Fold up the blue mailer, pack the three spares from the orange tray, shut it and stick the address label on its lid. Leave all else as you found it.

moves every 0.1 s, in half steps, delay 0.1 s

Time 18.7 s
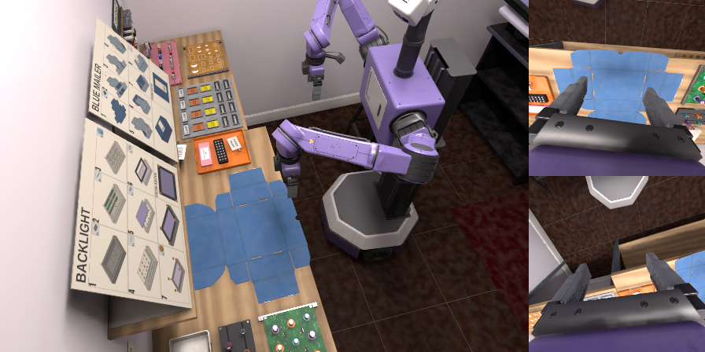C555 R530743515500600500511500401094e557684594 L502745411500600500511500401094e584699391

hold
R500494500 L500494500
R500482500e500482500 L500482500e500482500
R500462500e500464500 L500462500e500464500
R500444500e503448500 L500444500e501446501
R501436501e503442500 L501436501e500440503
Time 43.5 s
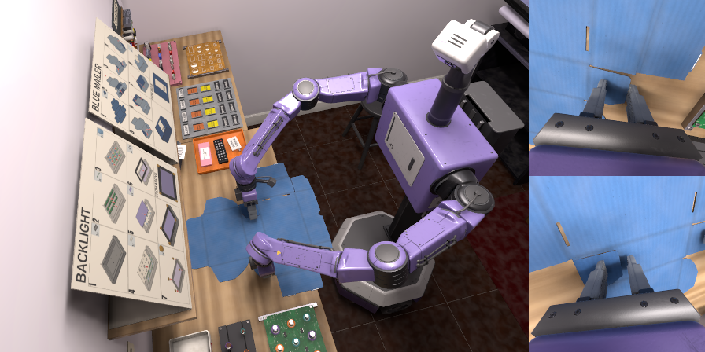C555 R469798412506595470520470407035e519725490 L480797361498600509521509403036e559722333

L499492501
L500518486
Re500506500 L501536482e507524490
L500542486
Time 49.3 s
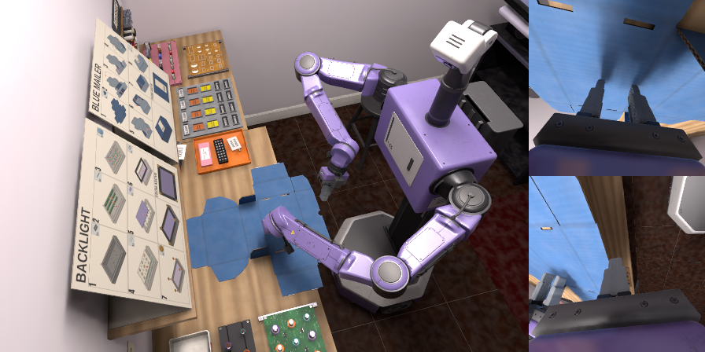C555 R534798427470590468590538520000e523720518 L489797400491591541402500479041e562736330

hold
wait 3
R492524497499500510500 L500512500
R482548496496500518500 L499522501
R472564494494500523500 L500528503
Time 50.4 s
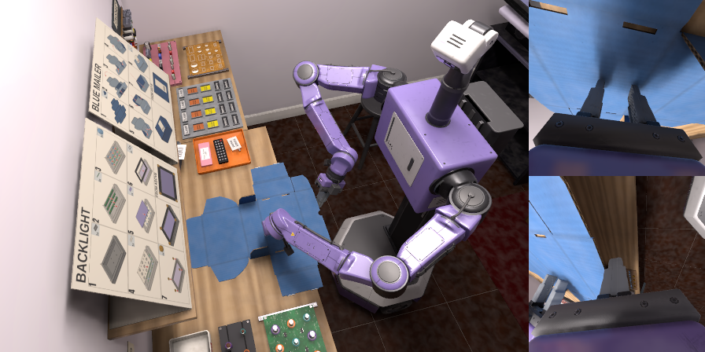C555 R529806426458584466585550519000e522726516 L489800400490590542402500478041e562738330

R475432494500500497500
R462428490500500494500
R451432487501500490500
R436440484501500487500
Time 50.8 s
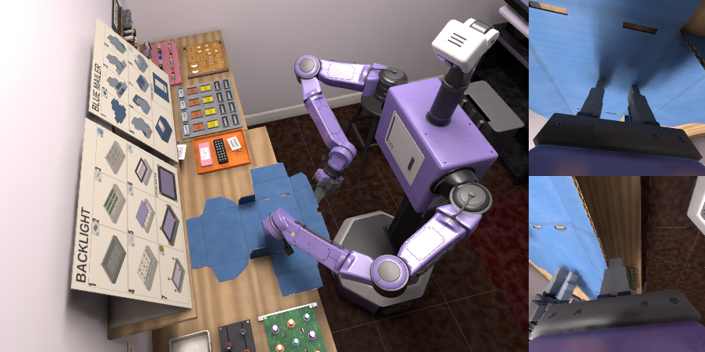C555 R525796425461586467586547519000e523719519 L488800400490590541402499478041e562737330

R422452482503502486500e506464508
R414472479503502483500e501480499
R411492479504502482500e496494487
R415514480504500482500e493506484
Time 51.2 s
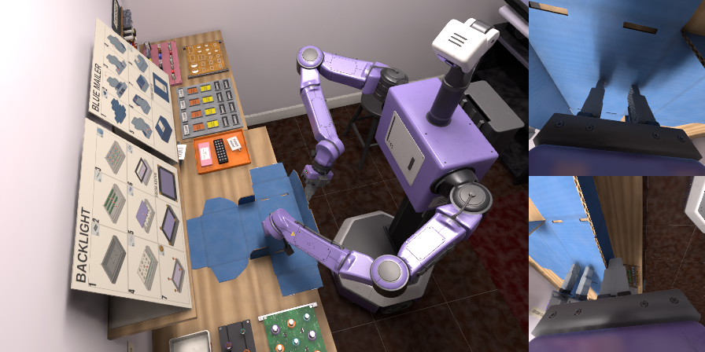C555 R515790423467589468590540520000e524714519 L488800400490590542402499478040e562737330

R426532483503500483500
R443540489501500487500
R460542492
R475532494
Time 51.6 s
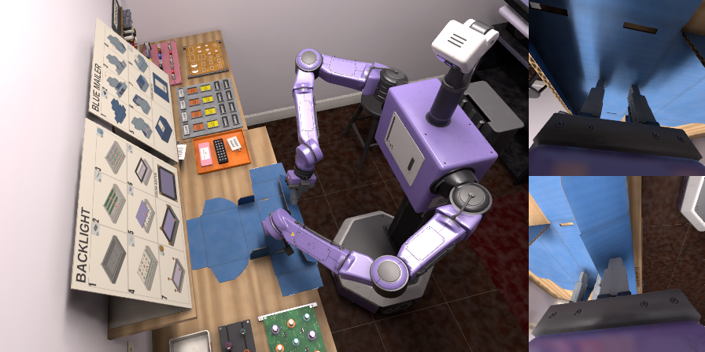C555 R504794420476592470593531521000e523717516 L488800400490590542402499478040e562738330

R483524497
R511494503
R544464510e510478524 L500518500
R583464524e514476531
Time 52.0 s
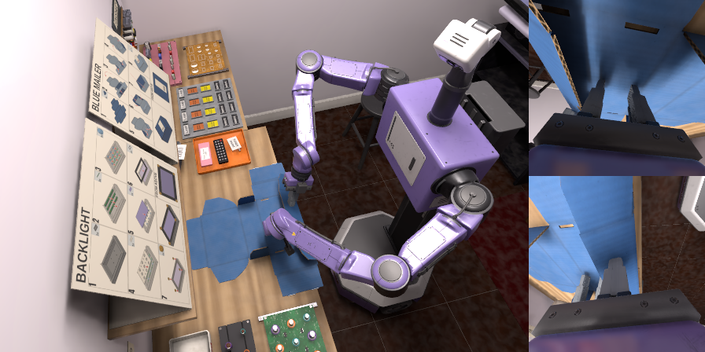C555 R505794420475592470593531520000e523715517 L489800400490590542402499478041e562737330

R609478541500500497517e518484541 L500516500
R596502568508502492500e523488548
R571518591520502483533e525492557
R542522613528504475500e531490557
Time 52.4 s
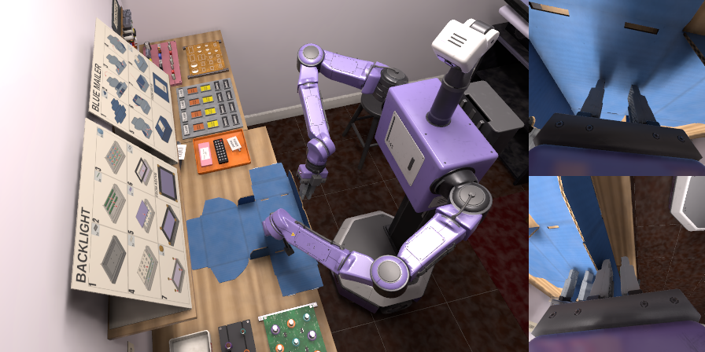C555 R520791428477593472593529520031e526713524 L489800400490590542402500478041e562738330

R525522624535504470521e533490558
R516522629538504467500e533490552
R513520623538504467500e530494547
R507514589528504475500
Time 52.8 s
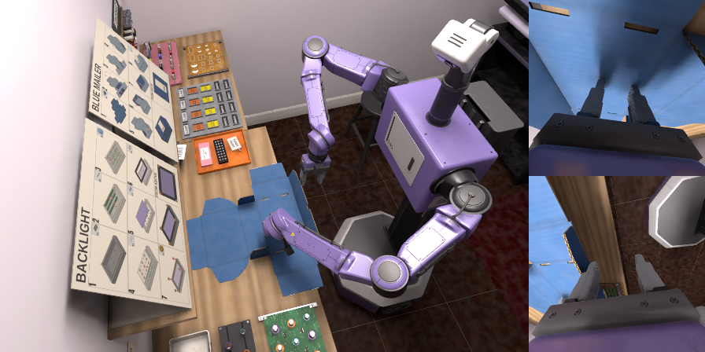C555 R524795450493599493597508522059e532712533 L489800400490590542402500478041e562737330

hold
hold
hold
hold
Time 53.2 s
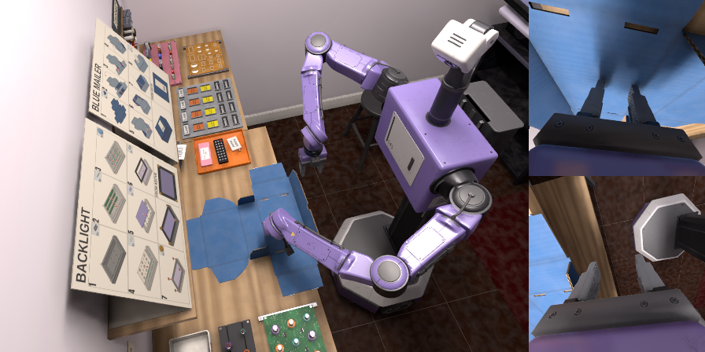C555 R525795456500600500598500521059e533712535 L489800400490590542402500478041e562737330

hold
hold
hold
R494502500
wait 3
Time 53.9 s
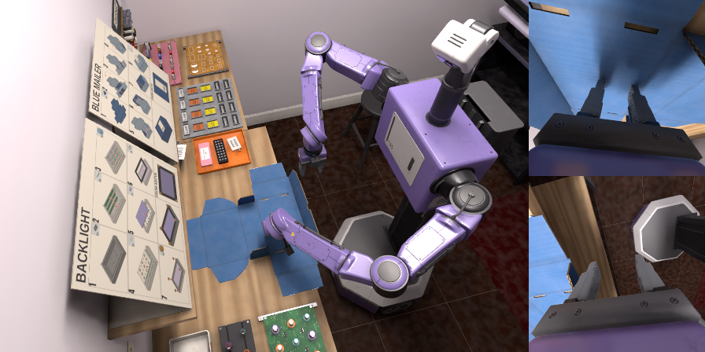C555 R525795456500600500598500521059e533712535 L489800400490590542402500478041e562737330

R462502499500498500500
R426502497500496500500
R405502487
R407502472e473506459
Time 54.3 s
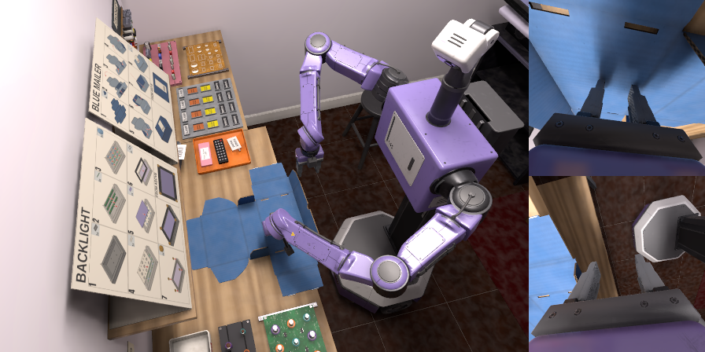C555 R518796456500600500597500522059e532712533 L489800400490590542402500478041e562737330

R421500455
R438500441
R452500426
R463500418
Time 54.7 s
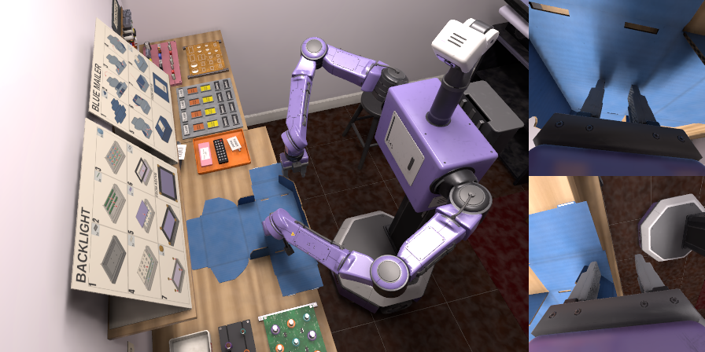C555 R506796449500600500597500523059e526712523 L489800400490590542402500478041e562737330

R480502415
R497502418e476502428
R523502426e483502443
R540500438
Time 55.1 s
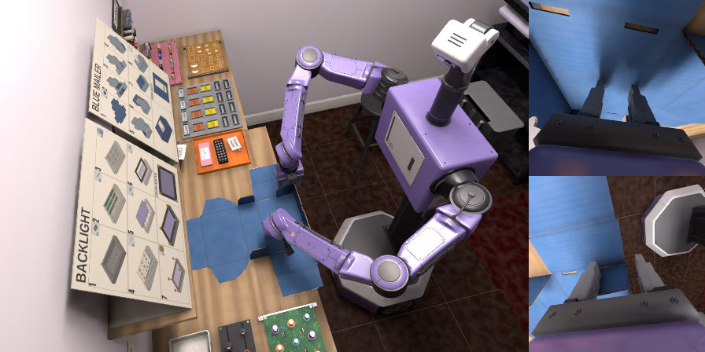C555 R504796436500600500597500523059e522712511 L489800400490590542402500478041e562737330

R534502458
R520502475499500499481
R504502487
R499502493499500499460
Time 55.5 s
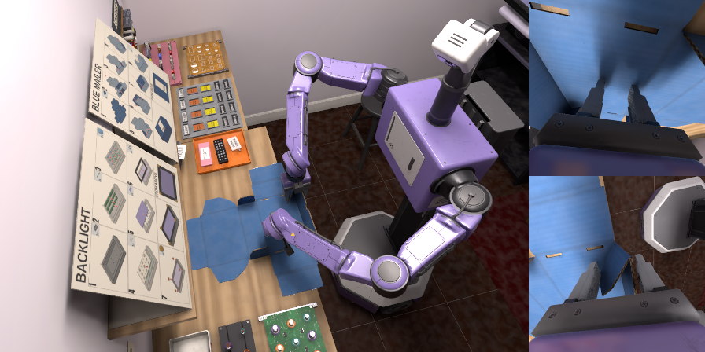C555 R509795429500600500597500523044e521711507 L489800400490590542402500478041e562737330

R496502496500500500490
R494502497500500500492
hold
R496502499
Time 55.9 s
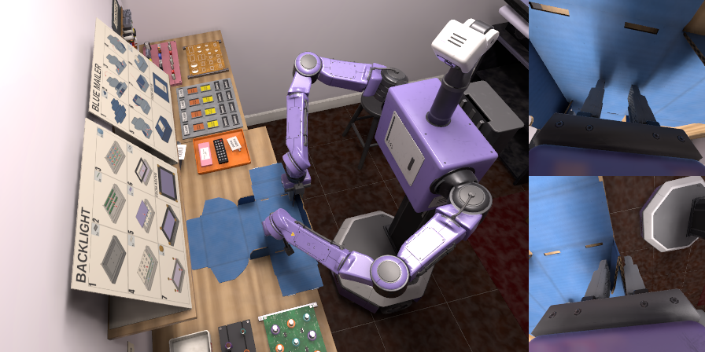C555 R509795428500600500597501523014e521711506 L489800400490590542402500478041e562737330

hold
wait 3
L520472486496502499500
L544430470492500497510e525460458
L576404452482500496500
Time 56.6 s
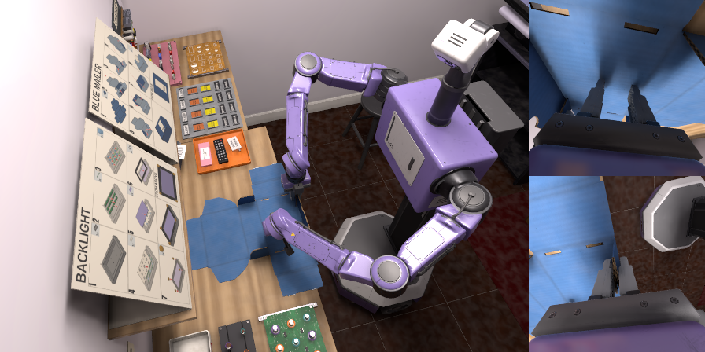C555 R508796428500600499597500523014e521711506 L491796398491591540402500479051e564735328

L606402442475498494507
L627418435467498493500
L634430431463498492500e566434439
L639454426465500490500
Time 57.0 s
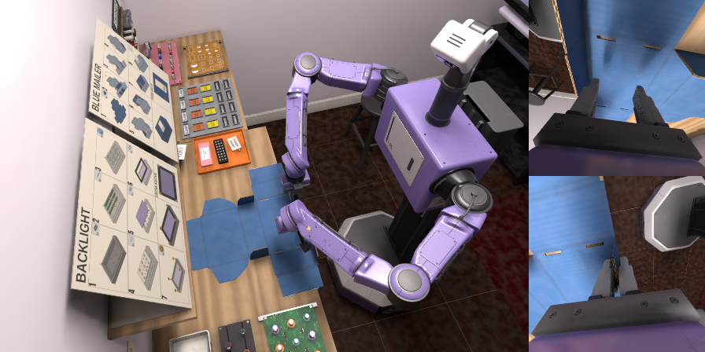C555 R508796428500600499597500523014e521711506 L506783390493596528403499477058e573723317

L643478422465500490500
L643506419465500490500
L634532422465500490503
L598574439475500492500e552520473
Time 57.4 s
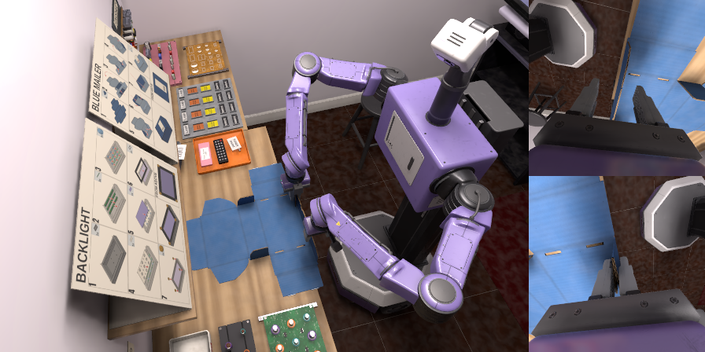C555 R508796428500600499597500523014e521711506 L531781376497600506403499477058e586718308

L558606462e527540484
L525594480e510540496
L508556492e503526500
L503522497e499508501
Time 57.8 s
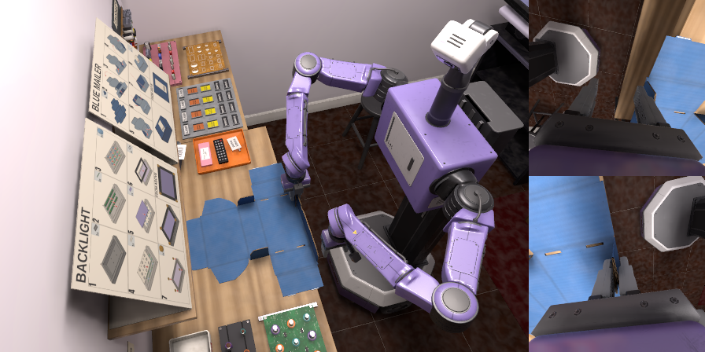C555 R508796428500600500597500523014e521711506 L538795371500600500403500477061e590724306

Le500502500
hold
hold
hold
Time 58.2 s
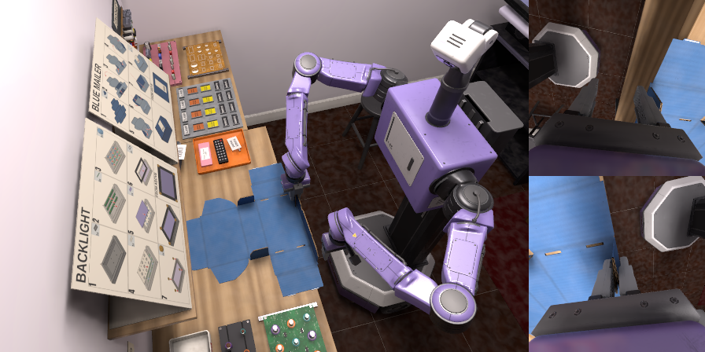C555 R508796428500600499597500523014e521711506 L539796371500600500403500477061e590724306

hold
L489500494
L473500490
L449500492
L429500497
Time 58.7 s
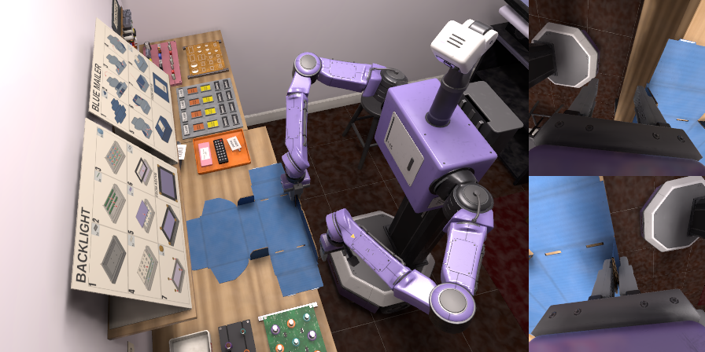C555 R508796428500600500597500523014e521711506 L534796370500600500403500477061e588724307

L421498511e442500533
L421498528e436504538
L426498545e429504545
Re499504499 L434500558e429504551
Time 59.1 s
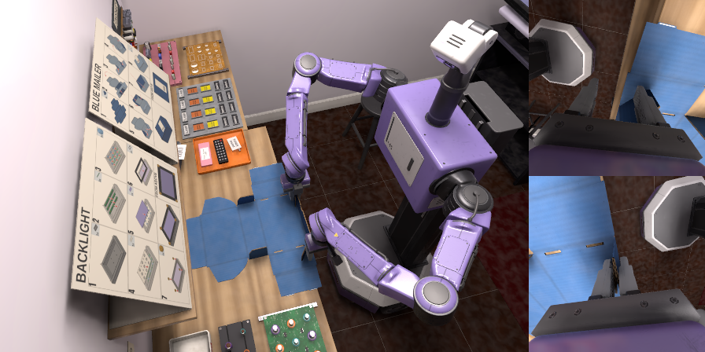C555 R508795428500600500598500522014e521711506 L523795373500600500403500477061e578724313

L448500566e435502551
L463500574e442500549
L492500576e455500542
L511500574e465500535
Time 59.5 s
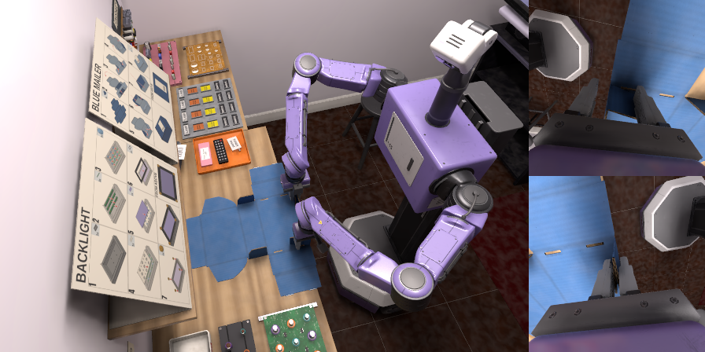C555 R508796428500600500597500522014e521712506 L516796386500600500403500477061e568724321

L514498554e477498523
L507500533500500500480e484498516
L500500514e492500511
L497500506500498500460e497500503
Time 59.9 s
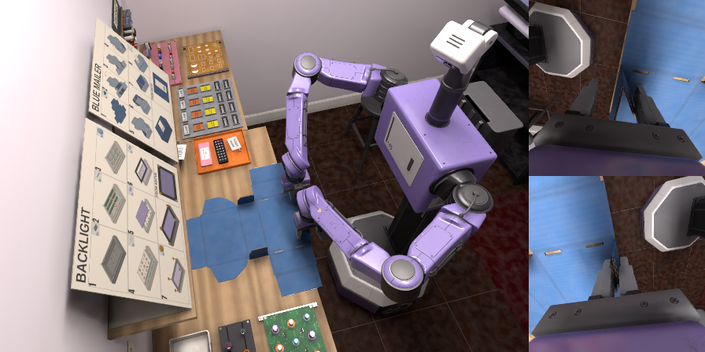C555 R508796428500600499597500523014e521712507 L517795391500600500403500477041e565724324

L497500503500500500470e499500501
Le500502500
R503502500
R506502500 L501500501500502500500
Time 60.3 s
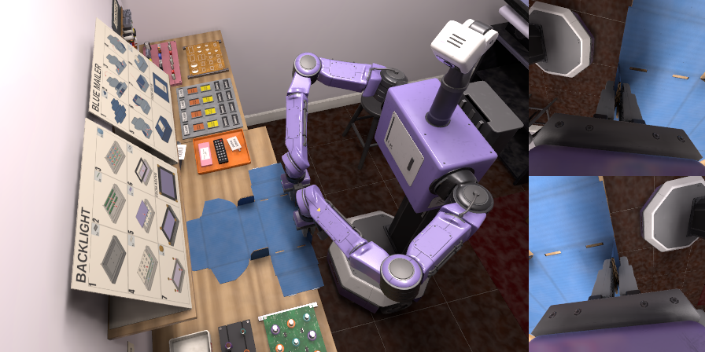C555 R508796428500600499597500523014e521712507 L517795391500600500403500477014e565724325

R508502500 L504500501
R510502499501502499500 L504500501500504500500
L504500501
hold
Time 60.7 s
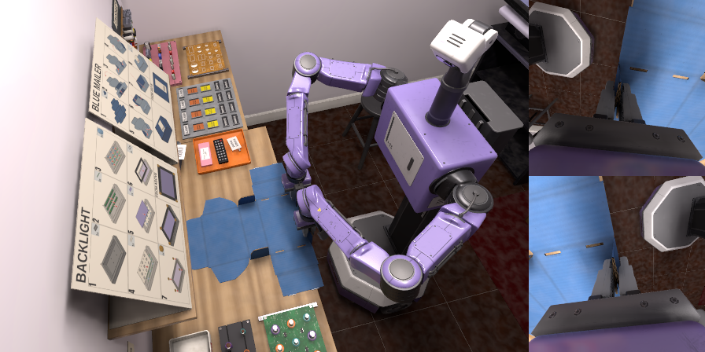C555 R509796428500600500598500522014e521711506 L518795391500600500403500478014e565724324

hold
hold
R494498503500500500539 L497498494500500500539
R489494508500498500540 L493494487500500500540
R480490514500498500540 L489490480500500500540
